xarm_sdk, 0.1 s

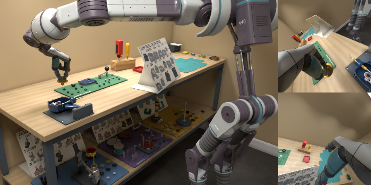R 597 68 567, 0 0 -100, 100 0 0, 119, tips 21 -14 152, 30 130 154, 6 130 155. L 456 764 133, 0 1 -100, -26 96 1, 0, tips 22 -45 153, 25 -70 155, 9 -56 79. Base. Camera -923 989 584, 83 -42 -37, -44 -90 3
right.set_servo_cartesian([597.0, 67.7, 566.9, 179.9, -0.1, 89.9])
right.set_gripper_position(850)
right.move_thumb(21.3, -13.6, 151.9)
right.move_index(29.9, 129.6, 153.6)
right.move_middle(5.8, 130.3, 154.5)
left.set_servo_cartesian([455.7, 764.4, 132.5, 179.4, 0.1, -164.7])
left.set_gripper_position(0)
left.move_thumb(21.7, -44.8, 152.8)
left.move_index(24.9, -69.9, 154.9)
left.move_middle(8.6, -55.5, 78.9)
base.move(0.0, 0.0, 0.0)

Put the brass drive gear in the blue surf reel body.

right.set_servo_cartesian([597.2, 67.6, 566.7, 179.9, 0.0, 89.9])
right.move_thumb(21.2, -13.5, 151.9)
left.set_servo_cartesian([414.2, 772.6, 134.9, 179.7, -0.1, -164.8])
left.move_thumb(22.6, -52.5, 150.5)
left.move_index(25.6, -62.2, 152.3)
left.move_middle(8.6, -55.5, 78.8)
base.move(-0.1, 0.0, 0.0)
